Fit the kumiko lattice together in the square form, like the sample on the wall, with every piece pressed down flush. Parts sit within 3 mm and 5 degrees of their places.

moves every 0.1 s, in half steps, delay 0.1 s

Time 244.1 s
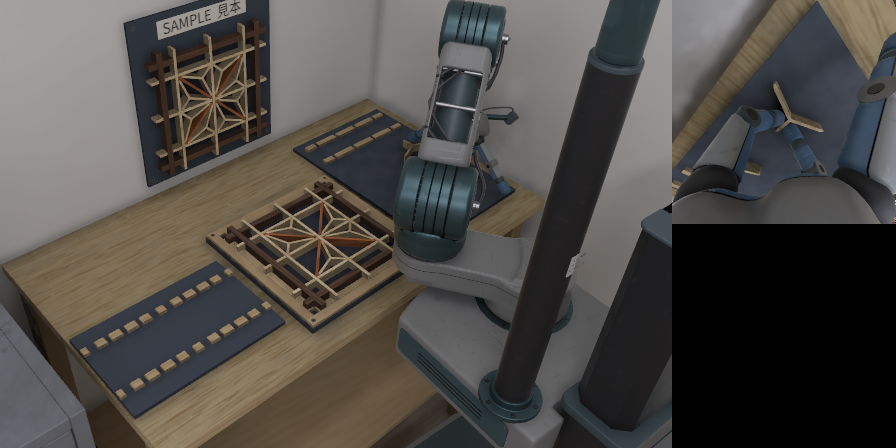C540 R576736579500600500427500431003t500489658i629500633m500510657r374500636e560630520

Rt500504499m500494498
Rt500505498m500492497
Rt500506497m500491496
Rt500507496m500489494
Rt500507495m500490495
Rt500507494m500491495
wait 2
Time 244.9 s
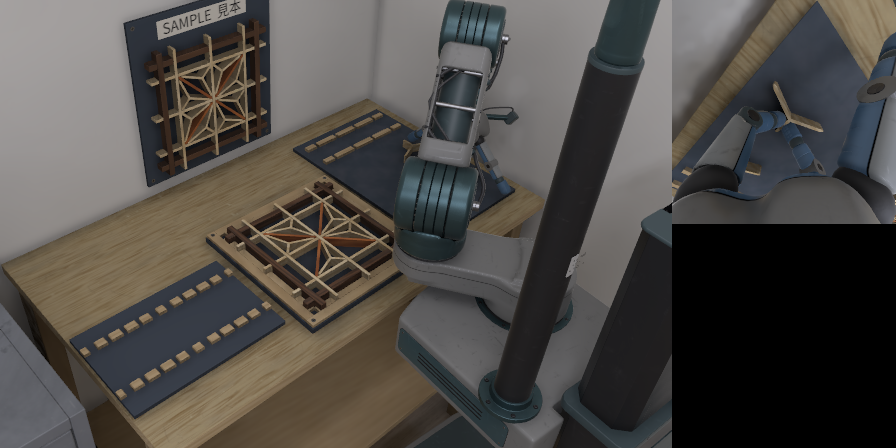C540 R576736579500600500427500431000t500490657i629500633m500509657r374500636e560630520

hold
R500486500
R500470498
R493450493500496500500
R483440483500490500500
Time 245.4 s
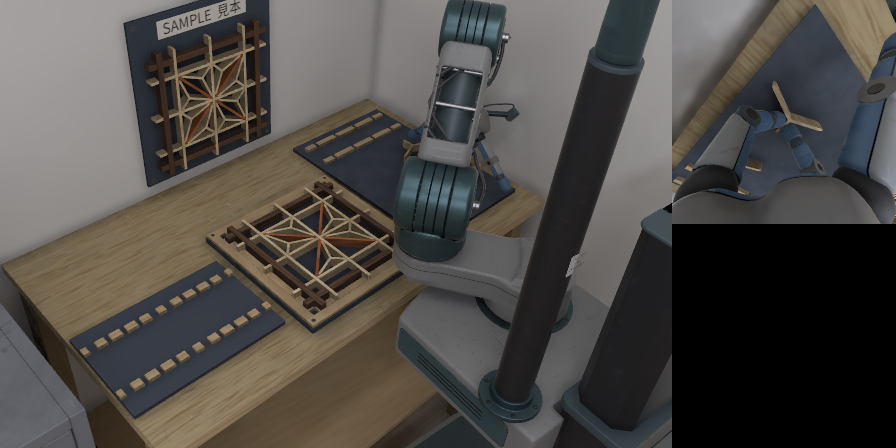C540 R576733578500600501427500431000t500490656i629500633m500508657r374500636e560629519

R456450462502484500500
R434468439502480502500
R421486427502478502500
R420496427502478502500
R420500427502478502500
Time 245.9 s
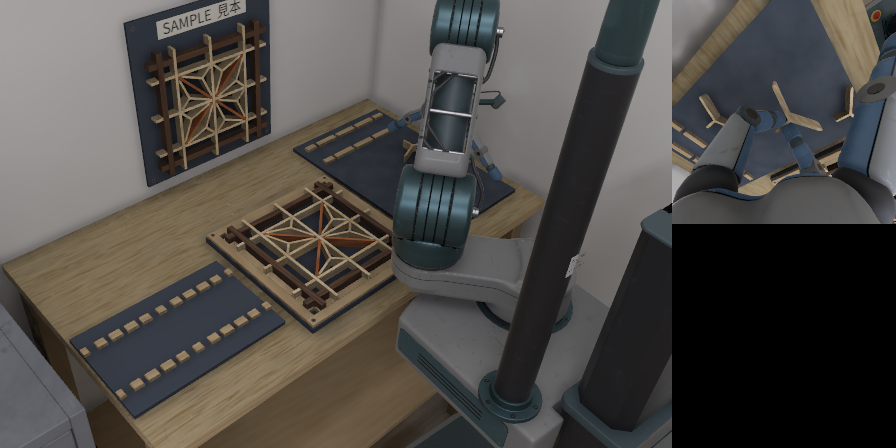C540 R563722567499600502438501421000t500490656i629500633m500508657r374500636e553620504

R420500425502478502500
R420500425502478502500
R420500427502478502500
R420500427502478502500e482490432
R420500425501478504500e487496435
